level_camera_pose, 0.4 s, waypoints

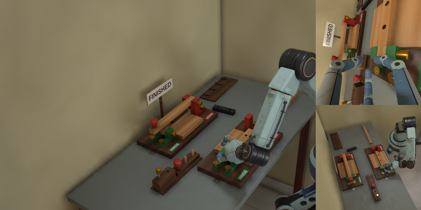R 182 1032 1282, -32 52 79, 10 85 -51, 31, tips 0 -23 146, 20 12 146, -20 11 147. Base. Camera 1150, -5 52 85, 100 9 0
R545758570468552579510585449031t500500500i500500500m500500500 B500500500

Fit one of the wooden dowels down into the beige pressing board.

R533758575495577563467558426031
